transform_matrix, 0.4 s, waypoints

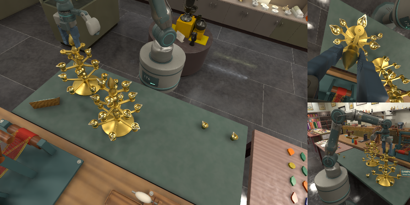R 478 -277 325, 0 1 -100, -29 96 1, 43. Base. Camera 921 423 878, -53 -25 -81, -54 84 9
matrix: -0.958 -0.287 0.002 0.478 -0.287 0.958 0.009 -0.277 -0.005 0.008 -1.000 0.325; gripper: 0.043
base: 0.000 0.000 0.000

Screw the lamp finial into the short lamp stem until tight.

matrix: -0.295 -0.956 -0.006 0.465 -0.956 0.295 0.011 -0.290 -0.009 0.009 -1.000 0.325
